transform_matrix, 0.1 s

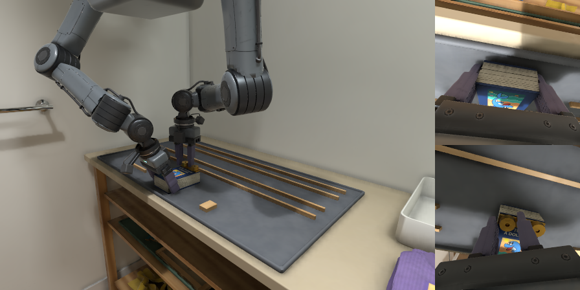R 141 35 65, 0 -1 -100, 40 -92 0, 33. L 44 11 23, 39 -1 -92, 2 100 0, 84. Base. Camera -378 -634 372, 68 68 -28, 71 -71 1
right matrix: 0.916 0.401 0.000 0.141 0.401 -0.916 -0.006 0.035 -0.002 0.005 -1.000 0.065; gripper: 0.033
left matrix: -0.920 0.019 0.391 0.044 0.016 1.000 -0.012 0.011 -0.391 -0.005 -0.921 0.023; gripper: 0.084
base: 0.000 0.000 0.000

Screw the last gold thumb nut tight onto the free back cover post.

right matrix: 0.661 0.750 0.002 0.141 0.750 -0.661 -0.005 0.035 -0.002 0.005 -1.000 0.065; gripper: 0.017
left matrix: -0.921 0.019 0.390 0.044 0.017 1.000 -0.010 0.011 -0.390 -0.003 -0.921 0.023; gripper: 0.071
